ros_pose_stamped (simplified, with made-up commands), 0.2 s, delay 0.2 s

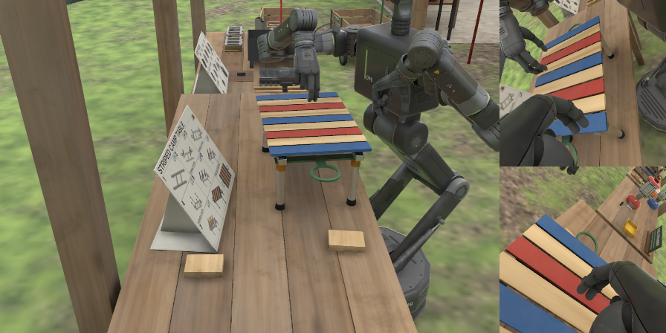R 385 48 1116, -4 -10 -99, 35 93 -10, 59, tips 16 10 124, 24 84 126, 7 84 126, -10 40 66, -22 39 59. L 315 351 1148, 0 10 -100, -9 99 10, 58, tips 15 -10 124, 24 -84 125, 6 -84 125, -10 -40 66, -22 -39 60. Base. Camera 1197 1307 1717, -37 -78 -51, -90 43 -1
right_pose: {position: {x: 0.3854, y: 0.0478, z: 1.1164}, orientation: {x: -0.178, y: -0.983, z: 0.051, w: 0.009}}
right_gripper: {position: 0.0587}
right_thumb: {thumb_x: 0.0155, thumb_y: 0.0101, thumb_z: 0.1244}
right_index: {index_x: 0.0239, index_y: 0.0838, index_z: 0.1257}
right_middle: {middle_x: 0.0068, middle_y: 0.0837, middle_z: 0.1256}
right_ring: {ring_x: -0.0098, ring_y: 0.0400, ring_z: 0.0659}
right_little: {little_x: -0.0215, little_y: 0.0391, little_z: 0.0593}
left_pose: {position: {x: 0.3147, y: 0.3512, z: 1.1475}, orientation: {x: -0.045, y: 0.998, z: 0.050, w: 0.000}}
left_gripper: {position: 0.0584}
left_thumb: {thumb_x: 0.0148, thumb_y: -0.0102, thumb_z: 0.1244}
left_index: {index_x: 0.0239, index_y: -0.0835, index_z: 0.1251}
left_middle: {middle_x: 0.0064, middle_y: -0.0836, middle_z: 0.1253}
left_ring: {ring_x: -0.0102, ring_y: -0.0400, ring_z: 0.0659}
left_little: {little_x: -0.0217, little_y: -0.0388, little_z: 0.0597}
base: {forward: 0.0000, left: 0.0000, turn_left: 0.000}

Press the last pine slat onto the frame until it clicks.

right_pose: {position: {x: 0.3853, y: 0.0479, z: 1.1264}, orientation: {x: -0.178, y: -0.983, z: 0.051, w: 0.009}}
right_gripper: {position: 0.0583}
right_thumb: {thumb_x: 0.0155, thumb_y: 0.0102, thumb_z: 0.1244}
right_index: {index_x: 0.0239, index_y: 0.0836, index_z: 0.1257}
right_middle: {middle_x: 0.0068, middle_y: 0.0834, middle_z: 0.1256}
right_ring: {ring_x: -0.0098, ring_y: 0.0400, ring_z: 0.0660}
right_little: {little_x: -0.0209, little_y: 0.0395, little_z: 0.0595}
left_pose: {position: {x: 0.3152, y: 0.3509, z: 1.1472}, orientation: {x: -0.045, y: 0.998, z: 0.050, w: 0.000}}
left_gripper: {position: 0.0588}
left_thumb: {thumb_x: 0.0147, thumb_y: -0.0103, thumb_z: 0.1244}
left_index: {index_x: 0.0239, index_y: -0.0836, index_z: 0.1250}
left_middle: {middle_x: 0.0064, middle_y: -0.0837, middle_z: 0.1251}
left_ring: {ring_x: -0.0103, ring_y: -0.0400, ring_z: 0.0658}
left_little: {little_x: -0.0215, little_y: -0.0388, little_z: 0.0598}
base: {forward: 0.0000, left: -0.0002, turn_left: 0.000}
